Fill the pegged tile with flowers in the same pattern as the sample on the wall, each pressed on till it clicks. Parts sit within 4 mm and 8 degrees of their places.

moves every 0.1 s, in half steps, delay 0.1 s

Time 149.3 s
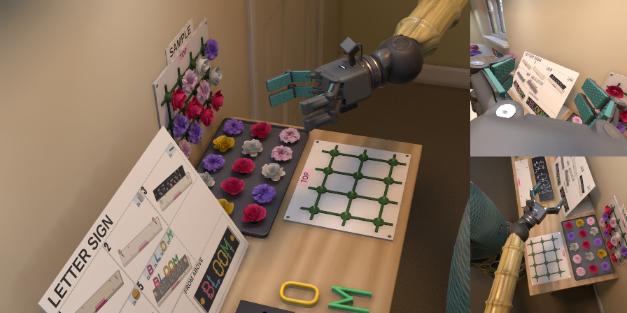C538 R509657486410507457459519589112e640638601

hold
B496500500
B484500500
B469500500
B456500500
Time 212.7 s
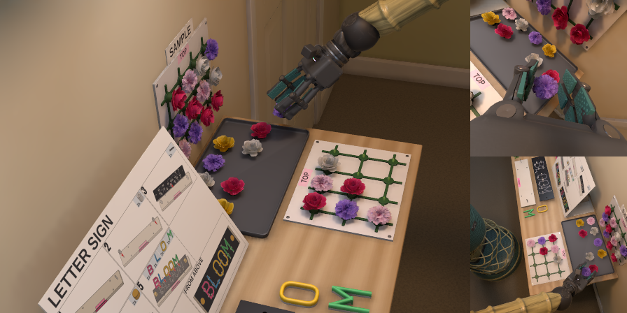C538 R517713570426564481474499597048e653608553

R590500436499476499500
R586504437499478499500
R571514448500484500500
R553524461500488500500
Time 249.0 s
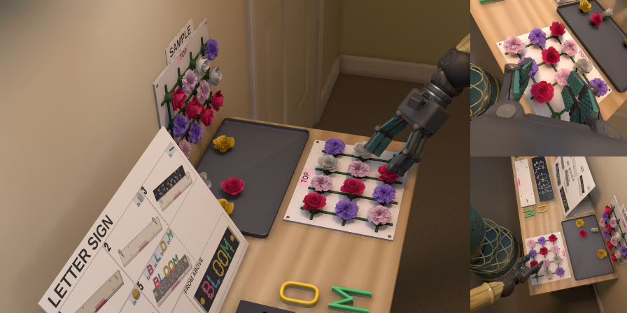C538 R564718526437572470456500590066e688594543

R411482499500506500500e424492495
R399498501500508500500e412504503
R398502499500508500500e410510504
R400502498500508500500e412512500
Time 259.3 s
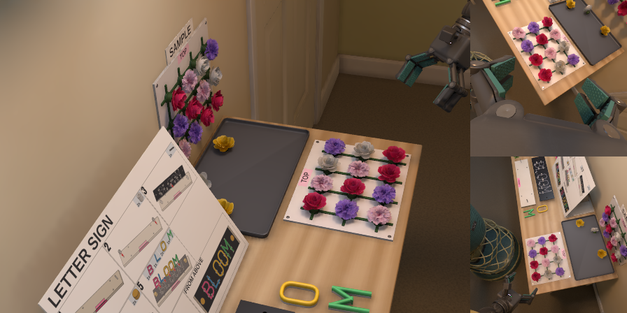C538 R586697549442575469457504590112e690572512

R459506490514496501460
R437508483520492501460
R423510480524490503460
R412514476530490503460
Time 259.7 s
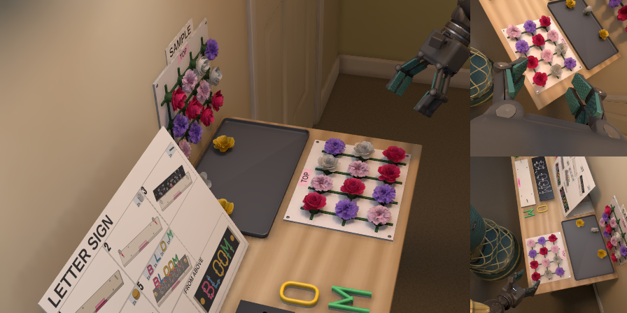C538 R578699547442577474453495588073e684572512

R404514473532490503460
R398514472532490503461
R398514475532488503500
R398514475532488503500
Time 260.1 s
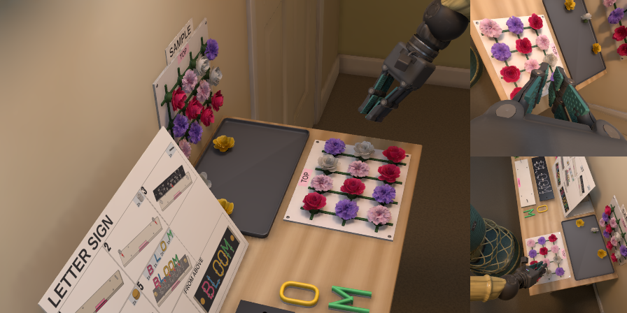C538 R557702542443581487447475581003e668572511

R400512474534490505500
R398512472534490505500
R400512474534488505500
R398514475534488505500
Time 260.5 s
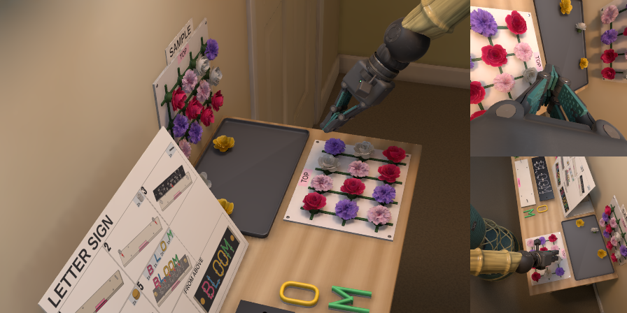C538 R535705537442581502441456567000e649573507

R398514475534488505500
R398514475532488503500
R397512474532488503500
R397512474534488505500
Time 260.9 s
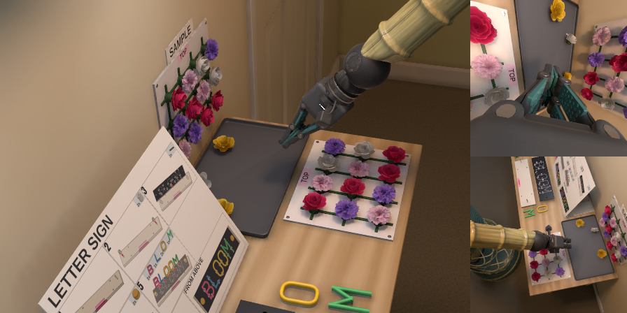C538 R513708531439578516436440548000e628576498

R400514474534488505500
R399516477531490505500
R401518481525492504500
R413524489515496502500
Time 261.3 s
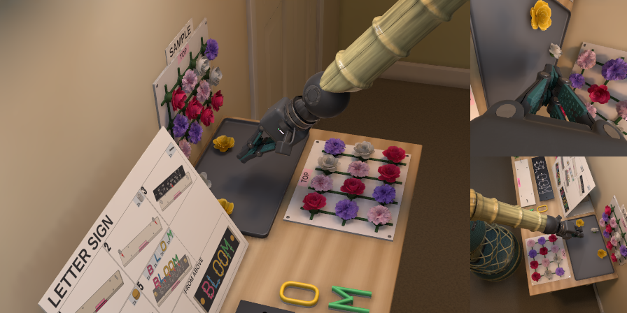C538 R490712526435571528434430527000e607583484

R431528500
R453526507
R471522510
R487514509e493514528
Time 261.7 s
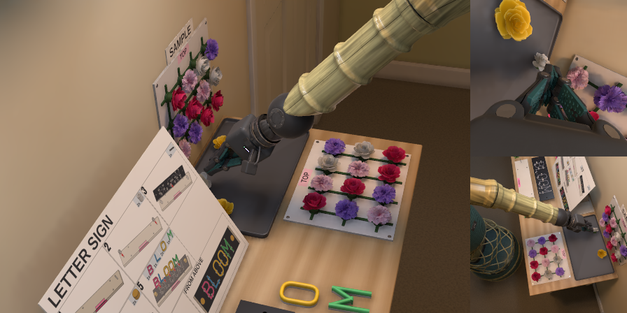C538 R475717524435569531434428521000e593592477

R493504507e500506524
Re501502510
R499500499e500502503
Re500500500
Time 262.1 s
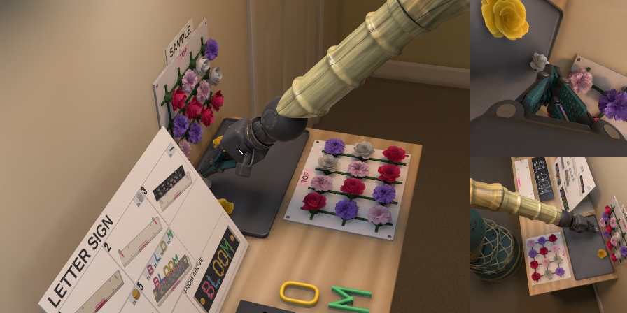C538 R473719526434569531435427521000e592594480

Re500500500
Re500500500
Re500500500
Re500500500
Re500500500
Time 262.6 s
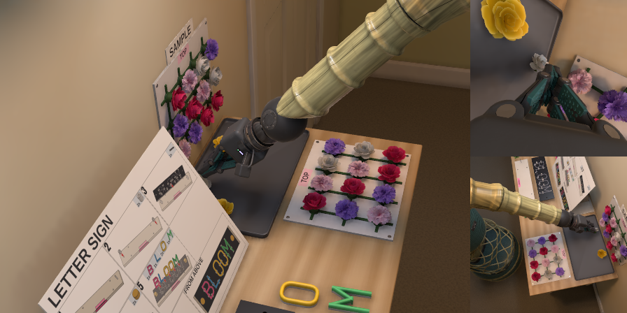C538 R473719526434568531435427521000e592594480

R499500499
R494502490493496504500
R487502479486492505500
R483504475480488507500
R478504466477486510500
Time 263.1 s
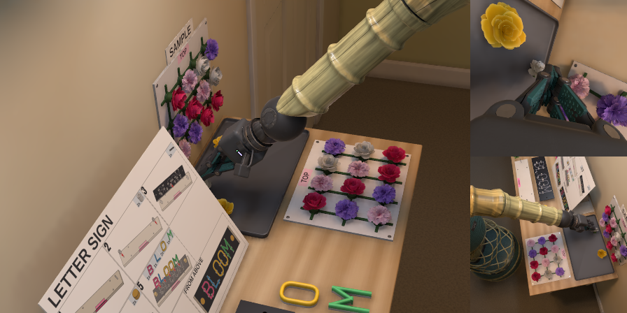C538 R471720523431569524435427524000e594595488

R473508473477488510500
R473512481480490507500
R475514490488492505500
R480514499
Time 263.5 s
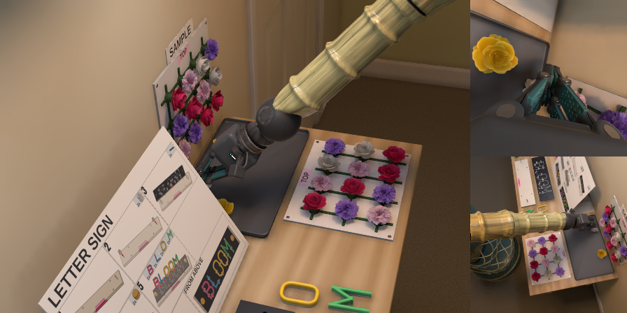C538 R465722517426567508437428530000e598602509

R489512502
R493508501
R498504507
R505502512
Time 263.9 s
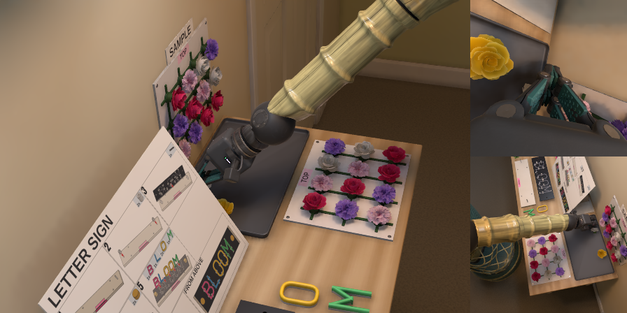C538 R463725518426567507438428530000e596606513

R508500515
R508498515
R508498515
R508498515
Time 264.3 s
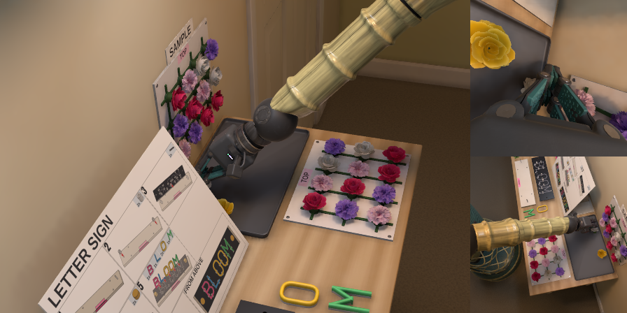C538 R464725521426567507438428530000e598607516

R509496516
R509498516
R509500516
R508500515
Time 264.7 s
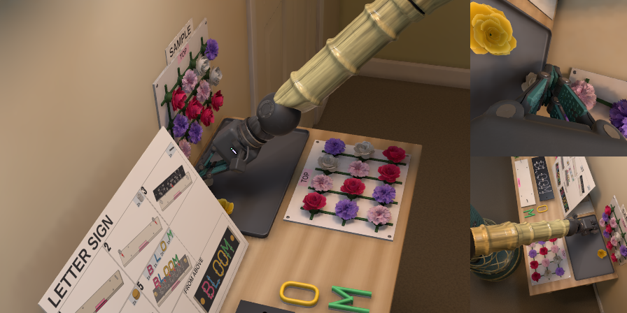C538 R466724524426566507438427529000e600606518

R506500513
R505498512
R505492509
R505486506
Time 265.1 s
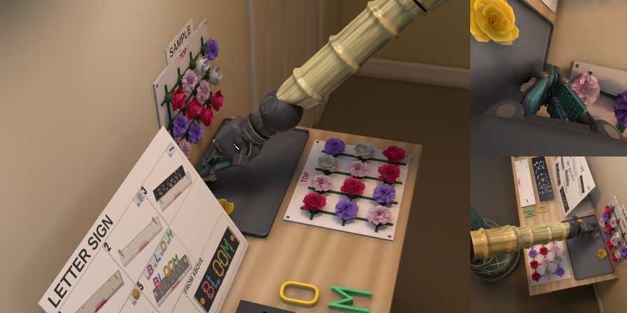C538 R467724527426567507438428530000e602607520

R507486502
R513486499
R521482497
R526476496
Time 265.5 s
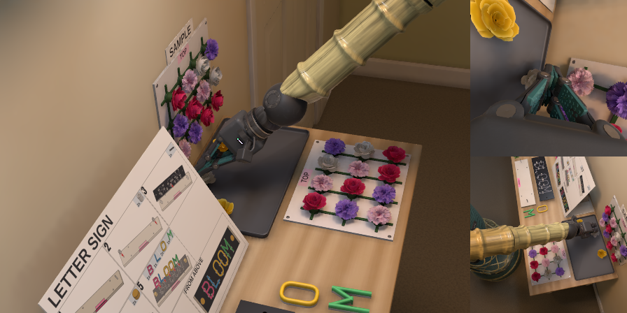C538 R470721528426567507438428530000e604604520

R523476496
R517484498
R508492501
hold
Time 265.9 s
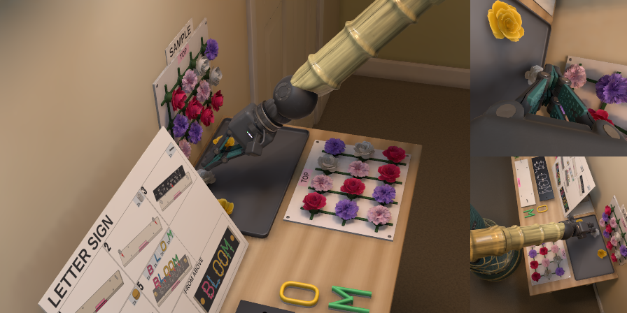C538 R474717527426567507438427530000e609600520

hold
hold
R514486498
R533472498500500500540
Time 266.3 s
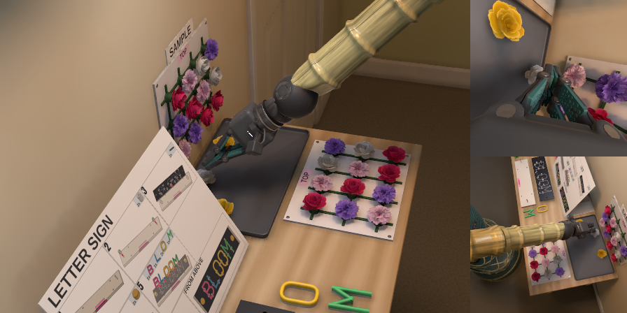C538 R475716527426567507438428530000e609599519

R551454495500500500540
R563446495499500499540
R571436496499500499540
R577432493500500500540
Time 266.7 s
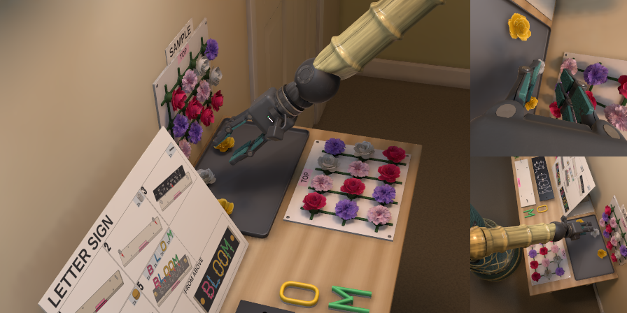C538 R486706527426567507438428530044e620591518

R570440494500500500540
R555452496500500500536
R538466498
R527476497
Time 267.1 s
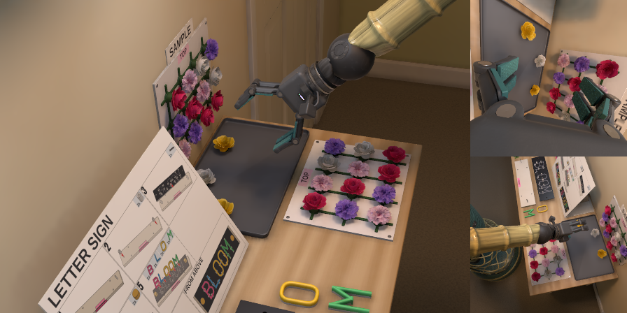C538 R500694526425566507438427530111e636581514

R513488499500500497500
hold
R499500499
hold
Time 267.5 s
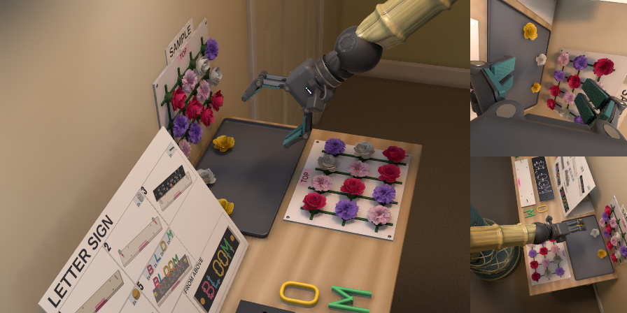C538 R503691525426567507437428530112e639577510

hold
hold
hold
hold
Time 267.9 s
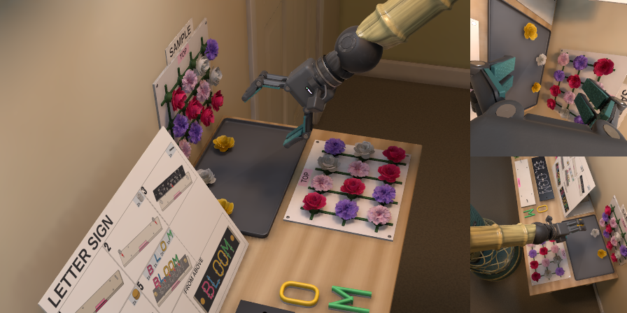C538 R503691525426567507437428530112e640577510

hold
hold
hold
hold
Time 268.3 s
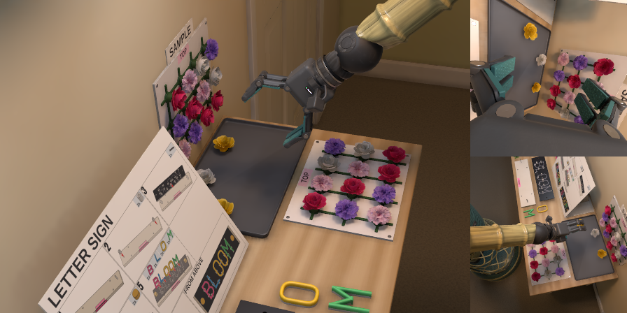C538 R503691525426567507437428530112e639577510

hold
hold
hold
hold
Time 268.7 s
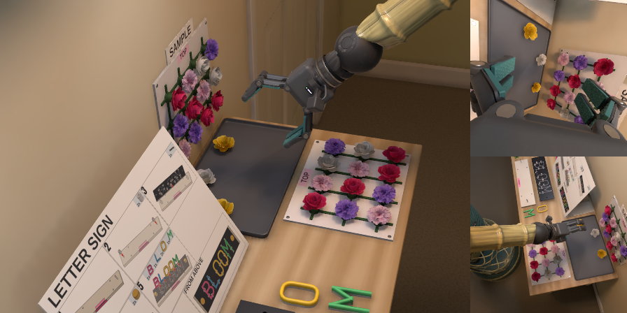C538 R503691525426567507437428530112e639577510

done
